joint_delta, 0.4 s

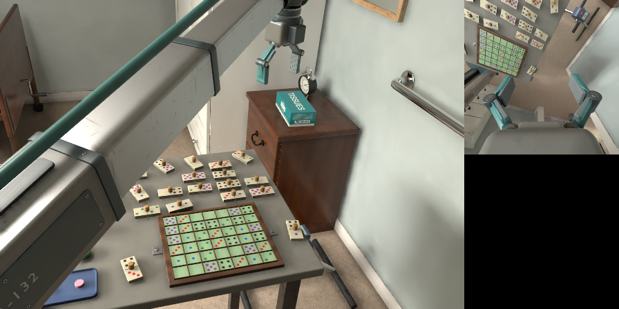R joints 71 104 219 244 0 -104 -71, 338 -849 1124, 0 0 -100, 0 -100 0, 96. Torso joints 645. Base. Camera -232 -148 1485, 60 -59 -54, -68 -73 4

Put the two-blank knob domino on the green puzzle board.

R501500500500502501499500 B497495507
